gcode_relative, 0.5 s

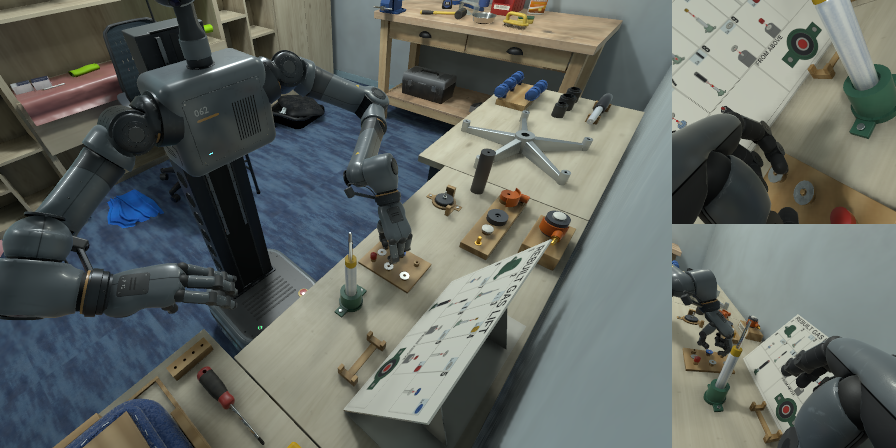R 507 -319 1041, 5 42 -91, 58 73 37, 96, tips 17 -13 122, 29 106 123, 6 107 125, -18 107 121. L 573 127 836, 2 -2 -100, -91 42 -2, 18, tips 17 -23 108, 26 -70 109, 6 -44 75, -13 -40 67. Base. Camera 925 -381 1525, -53 49 -69, 70 71 -4

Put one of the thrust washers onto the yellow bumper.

T2 G91 G1 X10.9 Y-6.4 Z-17.2 A0.0 B0.0 C0.0 S17.9
